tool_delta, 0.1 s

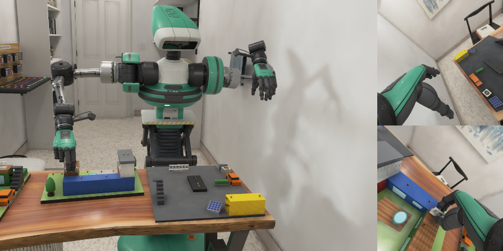R -414 474 1126, 1 100 -2, 35 -2 -94, 8, tips 15 35 124, 23 59 125, 6 57 125, -10 42 56, -22 42 51. L 308 211 1375, -1 100 0, -18 0 98, 96, tips 15 12 123, 21 -106 124, 4 -106 125, -13 -107 122, -28 -104 102. Base. Camera 1336, 1 25 97, 100 -5 0

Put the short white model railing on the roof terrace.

R500499505500500500492t501511497i499495498m500494497r499500500l500500500 L500500500 B500500500
